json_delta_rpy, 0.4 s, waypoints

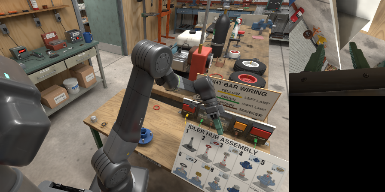R 307 -441 283, -59 -39 -71, 81 -31 -50, 46. Base. Camera -212 -215 852, 77 19 -61, 21 -98 -4

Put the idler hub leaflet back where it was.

{"arm": {"position": {"x": -19.7, "y": 8.7, "z": -37.8}, "rotation": {"roll": 0.1, "pitch": -0.1, "yaw": 0.3}}, "base": {"forward": 0.0, "left": -0.3, "turn_left": 0.0}}
